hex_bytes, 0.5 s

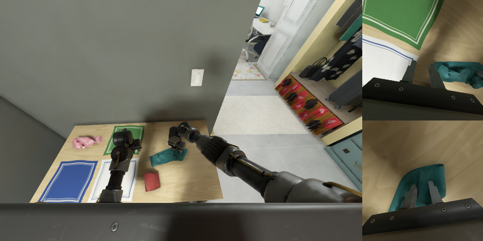R -20 818 365, 8 100 -3, 89 -9 -44, 30. L -291 729 325, -3 99 14, 97 0 23, 33. Base. Head 0 52. Camera 1632, 0 79 61, 100 0 0

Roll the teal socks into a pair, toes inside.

7F68EA5F29607EA7C3A5D800800800800800800B27800800800800800
